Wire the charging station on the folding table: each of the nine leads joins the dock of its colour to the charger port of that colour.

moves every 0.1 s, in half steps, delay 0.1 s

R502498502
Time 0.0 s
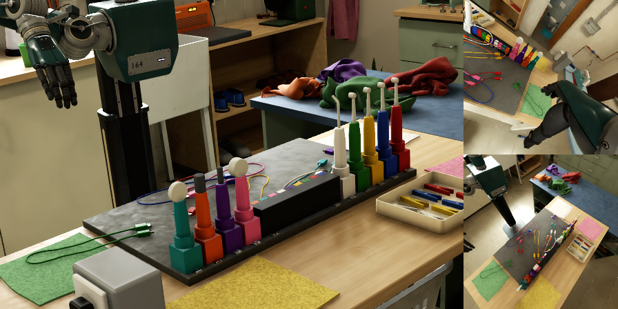C519 R394594651500600500552500415096t515488623i521606624m504606625r487607622l472604602e314541721

R502494502
R502482502e498484502
R502466504e498466502
R502450504e498454502
R502442504e498454502
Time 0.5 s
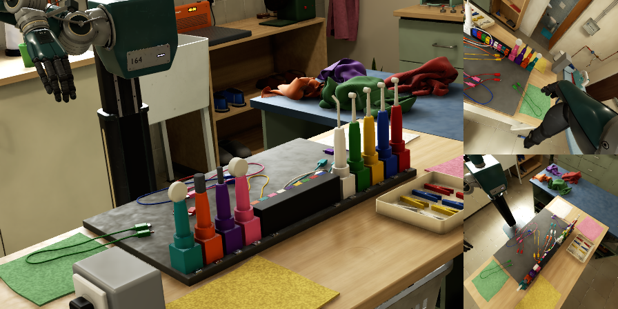C519 R394589651500600500552500415096t515488623i521606624m504606625r487607622l472604602e314538721

R502444502e498454502
R502448500e498454502
R502452502e498456500
R502452502e498456500
R502460502e498456500
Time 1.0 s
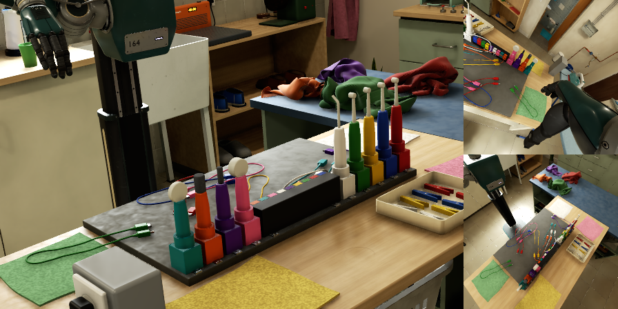C519 R394576651500600500552500415096t515488623i521606624m504606625r487607622l472604602e314526721

R502476502e498466500
hold
hold
hold
hold
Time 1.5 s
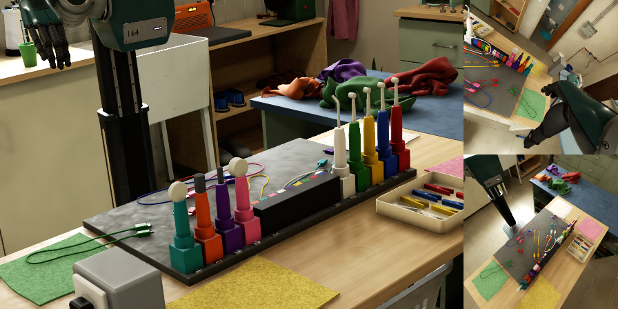C519 R394572651500600500552500415096t515488623i521606624m504606625r487607622l472604602e314519721

hold
B500500501
B499500507
B496499520
B493498535
B490497550
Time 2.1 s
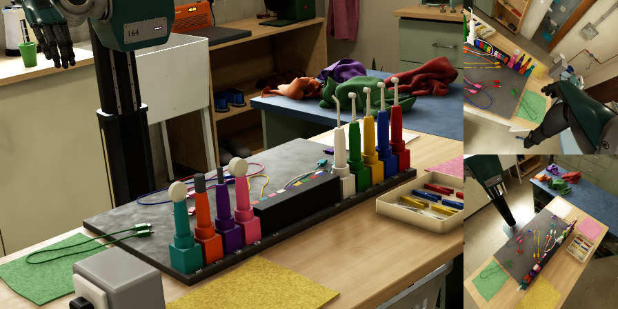C519 R397572651500600500555500417096t515488623i521606624m504606625r487607622l472604602e315519719

B489497561
B487496571
B486495577
B485495580
B485495580
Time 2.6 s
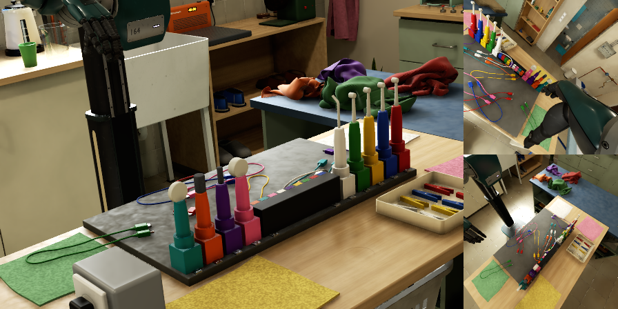C519 R422572655500600500573500432096t515488623i521606624m504606625r487607622l472604602e326519703

B486496578
B487496573
B488497564
B490497552
B492498539
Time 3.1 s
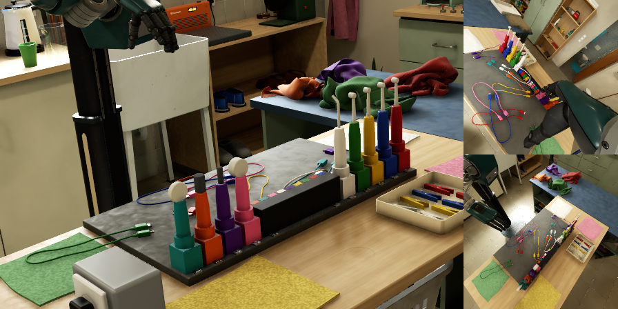C519 R448572665500600500588500452096t515488623i521606624m504606625r487607622l472604602e343519688

B495498525
hold
hold
hold
hold
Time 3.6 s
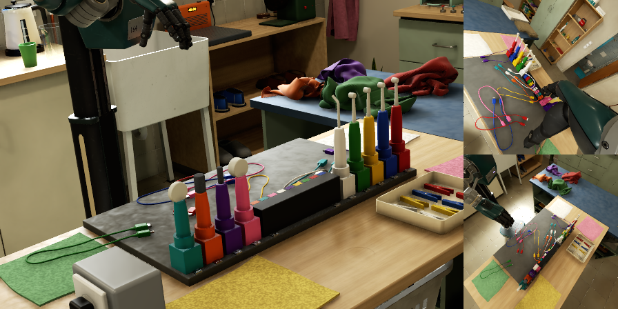C519 R453572669500600500590500457096t515488623i521606624m504606625r487607622l472604602e349519684

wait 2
Ri499500500m500491500r500498500
Ri497500500m500470494r500475500l501490505
Ri495500500m501447474r501445484l504460505
Ri495500500m502449453r502441459l507438483
Rm502470457r502462447l506448457
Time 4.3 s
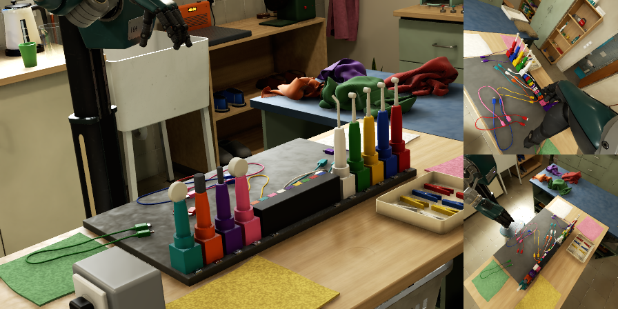C519 R453572669500600500590500457086t515488623i518605624m504573618r488578620l473590608e349519684

Rl503476456
Rl500496476
Rr501500495l500501491
hold
R500500502r500500499l500501497
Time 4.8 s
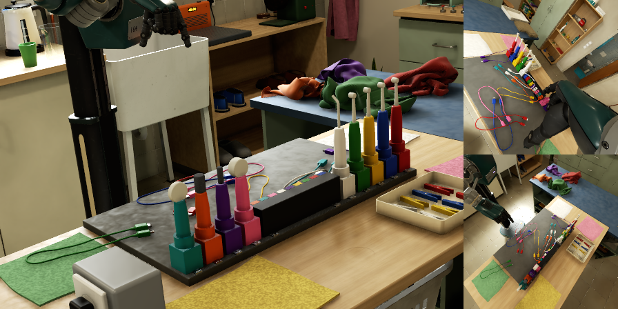C519 R453572669500600500590500457072t515488623i515605624m506543575r490540567l478538563e349519684

R500506500l500501499
R498514494500502502500e499520488
R496524490502504504500e501536480
R497536484502504506500e503548472
R499548480502504508500e507554468
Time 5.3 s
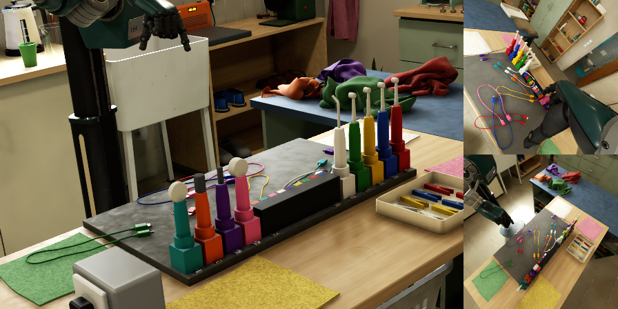C519 R453575667499600501590501456072t515488623i515605624m506543575r490540566l478539560e349522682

R503558480502504508500e514566463
R507568482500504510500e522580459
R513576487499504512500e530586457
R520584491497502514500e542590458
R530586497495502516500e554590458
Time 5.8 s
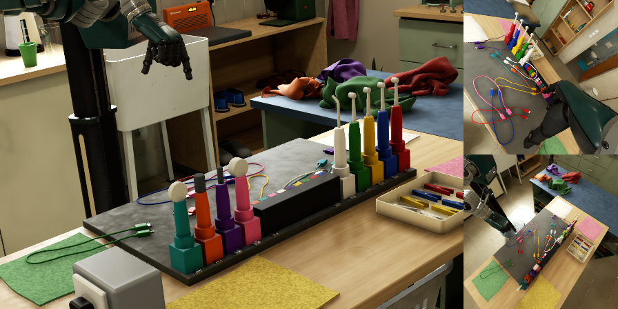C519 R453590662491600503588509453072t515488623i515605624m506543575r490540566l478539560e353540672

R540588506493500516500
R547584514489498516500
R555578522485496515500e587586474
R563568531481496515500e599578480
R570556539477494513500e607566487
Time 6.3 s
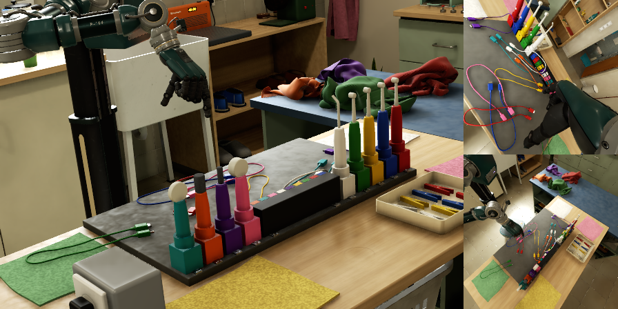C519 R463612663477597497586519453072t515488623i515605624m506543575r490540566l478539560e371563663

R572546545475494511500e604558493
R574532549474492507500e606548501
R572520551472492503500e604540509
R568510553472492501500e599532514
R564500553472494499500e591524516
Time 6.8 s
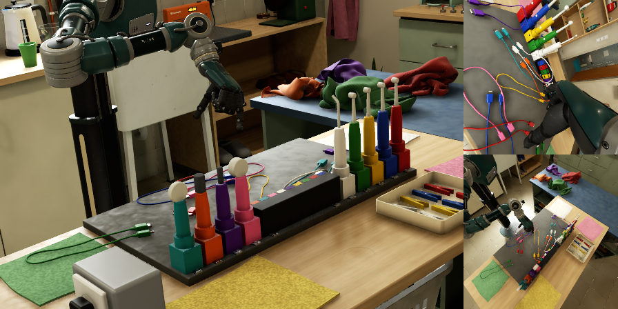C519 R481623672470592475587516454072t515488623i515605624m506543575r490540566l478539560e399577662

R558494551474494497500e585518520
R550490546476494495500e571512519
R540488540478496493500e557506517
R531488533482496493500e545502514
R521492525488498495500e534500511
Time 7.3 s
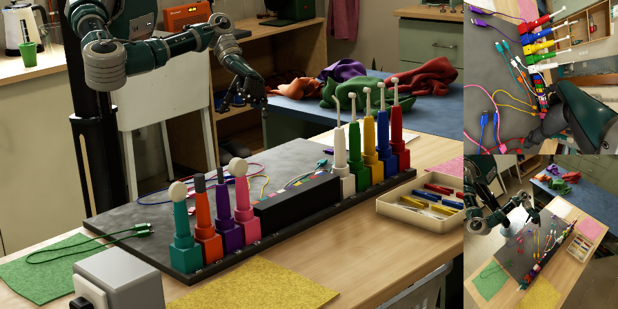C519 R496621682474585455590504456072t515488623i515605624m506543575r490540566l478539560e419582667

R511494515494498498500
R504496508
hold
hold
hold
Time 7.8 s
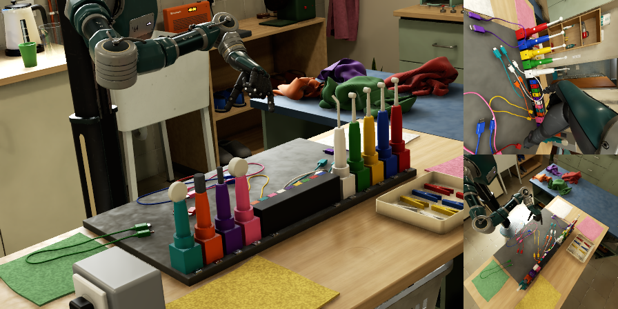C519 R499620685476583450590500457072t515488623i515605624m506543575r490540566l478539560e424582668

hold
R498498504
hold
R498498504
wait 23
R503516514498500500500t500502501i500492502
R511536521t500507502i500487502
R530554505498500502500t500512501i500484501
R547560478t500513501i500488500
R560566455i500490500
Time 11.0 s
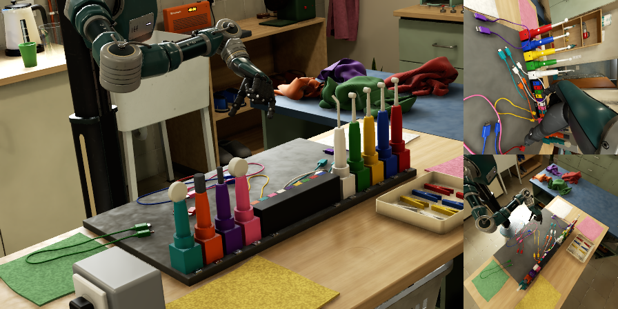C519 R501626687476582449590500457059t515494625i515592626m506543575r490540566l478539560e427585670

R564566445498498500500i500488500
R565564439t500504499i500488500
R565562441t500508500i500489500e523510517
R558560447t500510500i500488500e529510521
R550556456t500509500i500494500e529514523
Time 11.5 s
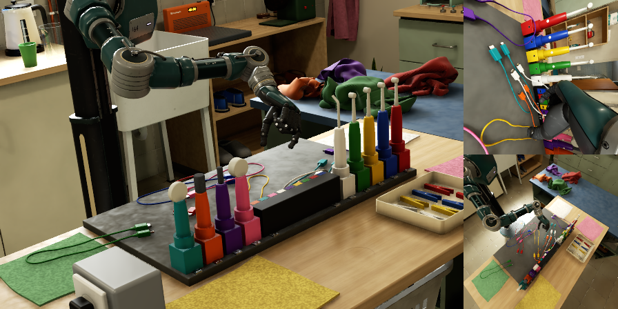C519 R517643673475582448590501457037t515506625i515575626m506543575r490540566l478539560e432589675

R531552471t500508500i500494500e519518521
R517542485t500510500e511516515
R506524496t500511500
Rt500504499i500495499l501500499
Rt501514496i502485495m500500498r500500498l501500498
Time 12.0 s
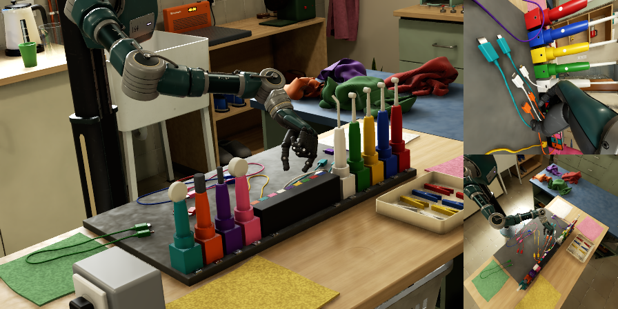C519 R524655666475582448591501458018t515521625i515566626m506543575r490540566l478539560e437592679

R498498502t500504500i500501500m500501500r500501500l501500500
Rt500509499i500496499m500500499r500500499l500500499
Rt501513497i502492497m500500497r500500497l500500497
R500500502t499498501i499505501m500500501r500500501l500500501
R500512496498500498500m500500501l500500501
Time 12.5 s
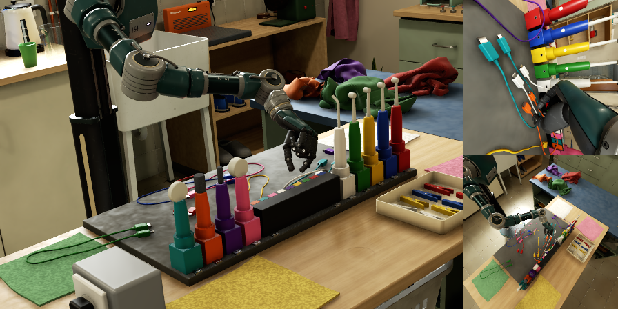C519 R524655666476582448591500458001t516534623i516556623m506543573r490540564l479539558e437592679

R502524492496500496500m500500502r500500502
R502536492496500494500
R504536496
R500532498
R500522502
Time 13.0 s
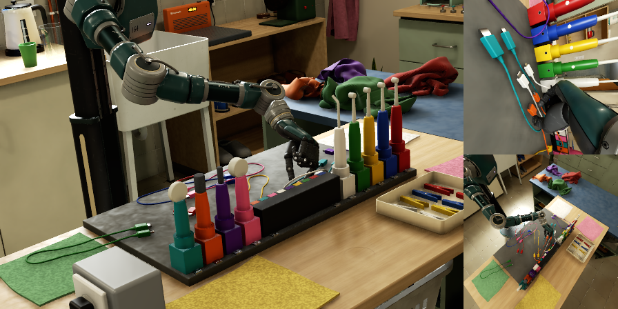C519 R525661664478582447591497458011t514528625i515565625m506544574r490540566l478539559e437596681

R498512502
Rt502500500
hold
Rt504499500
Ri500501500
R498502500t505500500
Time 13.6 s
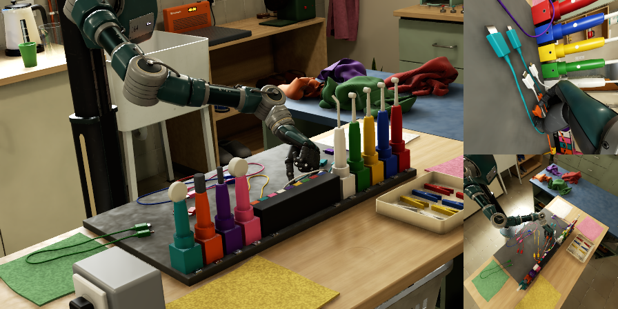C519 R526664664478582446591497458012t512528624i515565625m506544574r490540566l478539559e437597682

R498498502
Rt503505500i500496500
R498498502
Ri500495500
Rt501506500i500495500
Rt501505500i500495500
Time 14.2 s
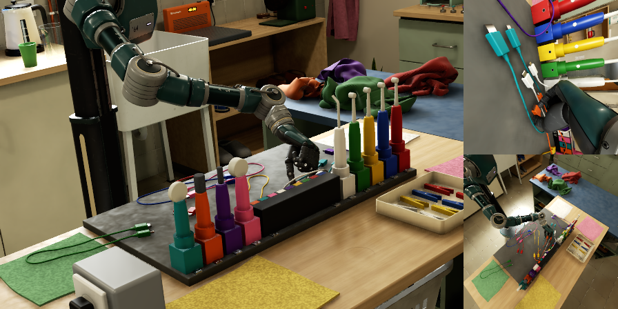C519 R525663664478582447591497458007t514530625i515561625m506543574r490540566l478539559e437597682

Rt501506500i500499500
Rt502507498i501494498
Rt503514495i502487495m500500497r500500497l501500498
Rt503519493i503482493
Rt503516495i503486495m500500497r500500497l501500497
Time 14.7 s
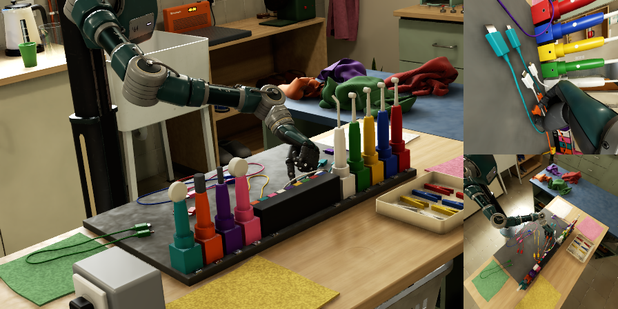C519 R525663664478582447591497458004t514532624i516559625m506544573r490540564l479539558e437597682

Rt502510497i501491497m500500497r500500497
Rt502508498i501493498m500500497l500500498
Rt502510497i501491497m500500497r500500497l500500498
Rt502508498i501493498m500500497l500501498
Rm500500497r500501497l500501498
R498496504m500500497l500501498
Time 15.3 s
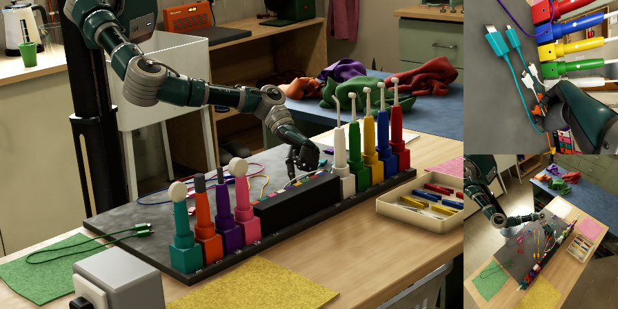C519 R525663664478582446591496458005t514532624i516559625m507544568r490540560l479540554e437597682

R498482508m500500497l500501498
R495466518
R492458544500504498500m500501499r500501499
R485466573500506500500e510496504
R482480599500508500500t501509498i501491497r500502499e519506517
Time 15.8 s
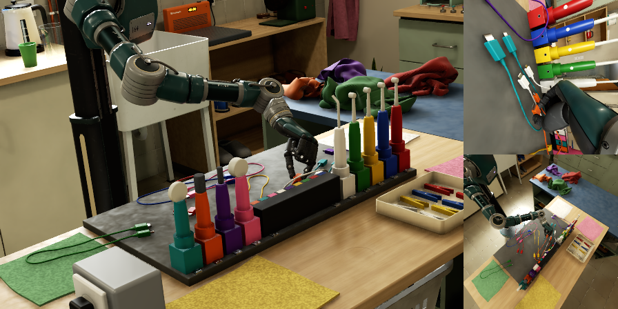C519 R525658667478582447590496457005t514532624i516559626m507544564r490541557l478541552e436595680

R481490611500508500500t501511497i502489496m500500499e527516529
R479498617500510500500t501512497i502488496r499501499l500500499e530524539
R479500617500510502500t501514495i502487495e534526546
R479500617500510502500t502516495i502485495e536528550
R479500617500510500500t503518494i503484494e536528556
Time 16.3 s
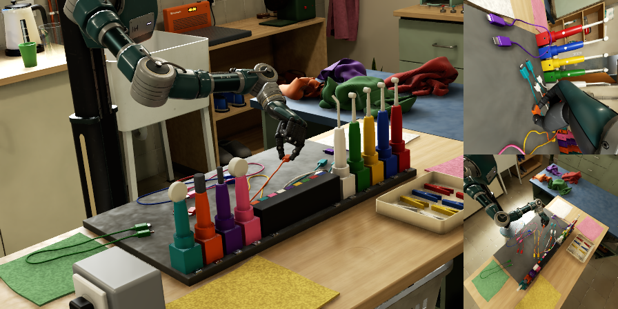C519 R520656694475582448587496451005t514532624i516559625m507545563r490543556l478541551e442599687

R477500617500510500500t502516495i502485494e535528560
R479504615500510500500t502514496i502487495e535526566
R482516601500508502500t501508498i501492498l500501500
R484526579500506502500i501493498
R490534548l501500500
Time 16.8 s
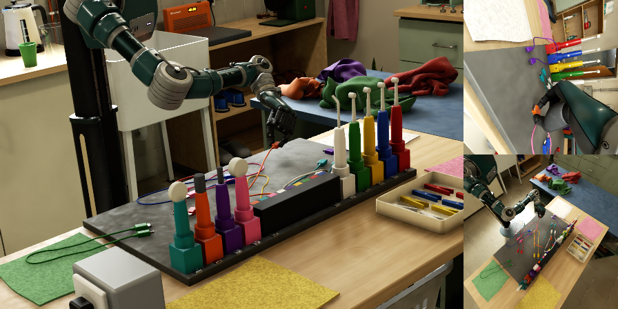C519 R515657722471582451583496444005t514532624i516559625m507545563r490543556l478542551e450606702

R495534522500502500500
R500522506
hold
hold
R498500502
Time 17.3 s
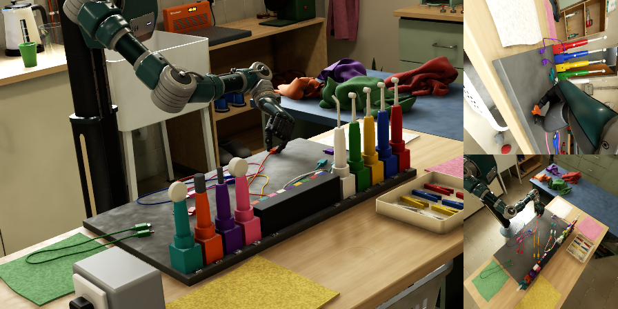C519 R514663728470582451582496443005t514532624i516559626m507545563r490543556l478542551e451610708

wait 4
R498500500
hold
hold
hold
Rt501504499i501496499
Rt501500500i500499500
Rt500499500i500501500
Rt500498500i500502500
Rt500498500i500502500
Rt500497500i499503500
Rt501494500i499507500m500498503r500500503l500499503
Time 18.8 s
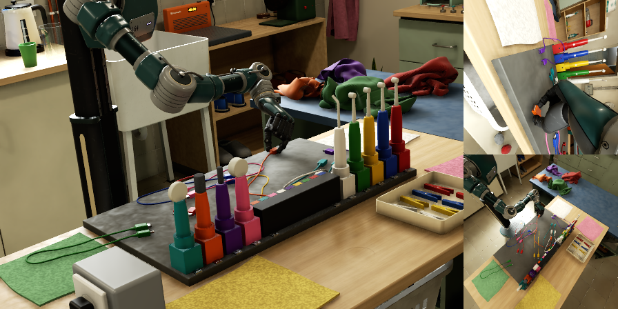C519 R514663728470582451582496443008t513530624i516561626m507545563r490543556l478542551e450610708

Rm500497504r500499504
Rt502494500i500503499m500499507r500498507l501498506
Rm500500504
Rt503496501i500499500m500500503r500501503l500500503
Rt503497501m499500502r500500502l500500502
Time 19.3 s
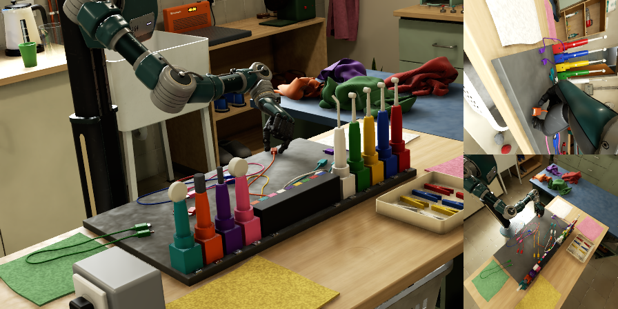C519 R514664728470582451582496443015t514525624i515567625m507543569r490541563l479539557e450610707

R500496504t503498501r500500502l500500502
R500490504m500500502
R500480504m500500502
R498470502t500502500m500500502r500499501
R498464502t499503500m500501502
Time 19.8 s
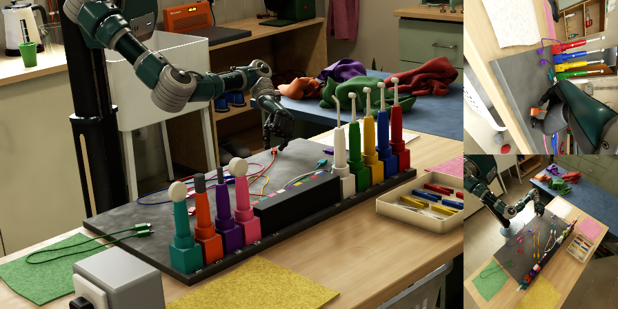C519 R514661728470582451582496443017t517523625i515567626m506542572r490541565l478539559e451609707

R500464502t499503500
R500470502t499502500
Rm500501501
hold
hold
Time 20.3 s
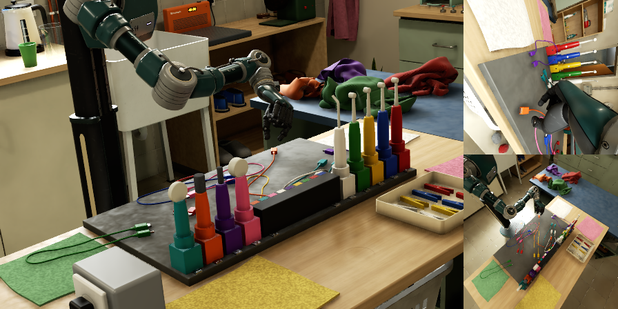C519 R514655728470582451582496443014t515526625i515567625m507543574r490540566l478539559e452607706

R509498482500498500500t500503500i500497500
R520494461500496500500t500505499i501495499e499480474
R531490433500494500500t500503500i500498500
R540488420500492500500t500506499i500495499m500500499
R544488410500490502500t499499500i499501500m499500500
R546486406500488500500t500499500
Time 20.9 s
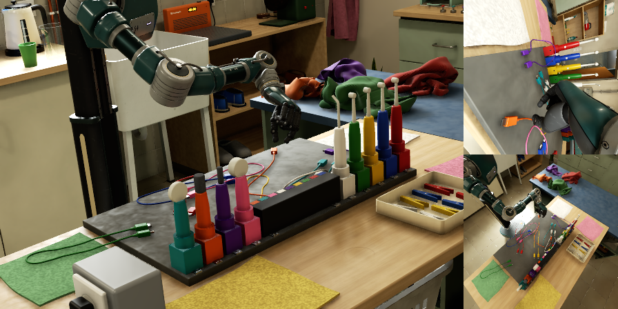C519 R519653716471582450584497446007t516531624i515563625m507544574r490540566l478539559e451603699

R546486404500488500500m500500501
R546486402500488500500t500499500e494468466
R544486402500488500500e493466468
R540486402500486500500
R528490399500482500500
